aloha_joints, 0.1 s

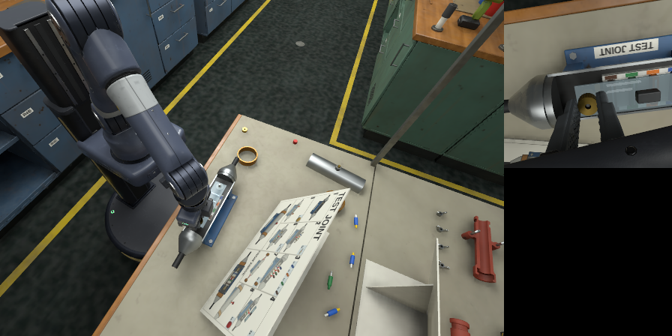R joints 17 29 95 0 56 -34, 456 -121 106, 0 0 -100, -28 96 0, 22. Torso joints 455. Base. Camera 680 -304 785, -23 51 -83, 86 51 8
[0.298, 0.511, 1.652, 0.001, 0.977, -0.585, 0.20, 0.455, 0.000, 0.000, 0.000]

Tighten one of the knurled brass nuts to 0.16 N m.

[0.297, 0.512, 1.651, 0.000, 0.977, -0.119, 0.12, 0.455, 0.000, 0.000, 0.000]
